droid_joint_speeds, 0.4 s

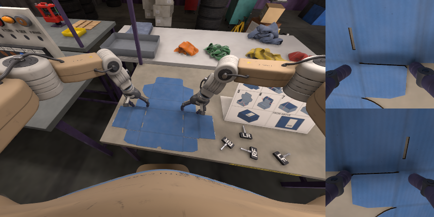R joints 86 25 -101 86 -64 -5 67, 446 -163 25, 11 17 -98, 10 98 19, 75, tips 0 -46 146, 0 46 146. L joints 85 15 -100 65 -65 3 43, 487 137 25, 8 -20 -98, 15 97 -18, 76, tips 0 47 146, 0 -46 147. Torso joints 493. Base. Head 0 55. Camera 95 -1 551, 57 0 -82, 0 -100 0

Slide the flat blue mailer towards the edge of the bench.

[-0.02, 0.03, 0.06, 0.19, -0.13, 0.05, 0.21, 0.39, 0.000, -0.004, 0.000, 0.000, 0.000, 0.000, 0.02, -0.01, 0.01, 0.01, -0.18, 0.15, 0.00, 0.39, 0.000, 0.000, 0.000, 0.000, 0.000, 0.000, 0.000, 0.000, 0.000, 0.000, 0.00, 0.00]
